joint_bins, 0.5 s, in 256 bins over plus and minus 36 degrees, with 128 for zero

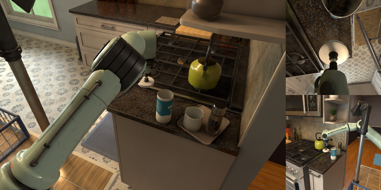R joints -66 56 51 74 -43 70 119, 286 634 159, 0 0 -100, 0 -100 0, 0. Camera 592 -55 691, -33 70 -63, 90 43 0

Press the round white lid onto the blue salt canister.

164 113 131 148 135 124 104 0
